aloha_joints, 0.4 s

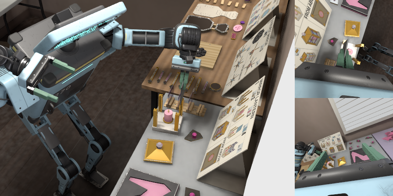R joints 42 113 46 134 101 -51 -123, 403 -226 480, 86 40 -32, 36 -92 -17, 110. L joints 110 47 -46 99 -86 102 -16, 547 240 238, 17 -38 -91, -91 -41 0, 2. Torso joints 329. Base. Camera 1144 -700 1196, -47 56 -68, 77 64 0
[1.920, 0.823, -0.801, 1.721, -1.505, 1.786, -0.278, 0.02, 0.737, 1.967, 0.799, 2.330, 1.769, -0.887, -2.143, 1.00, 0.329, 0.000, 0.000, 0.000]

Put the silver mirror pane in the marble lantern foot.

[1.870, 0.829, -0.813, 1.763, -1.534, 1.741, -0.259, 0.00, 0.737, 1.965, 0.799, 2.330, 1.769, -0.887, -2.144, 1.00, 0.329, 0.000, 0.000, 0.001]
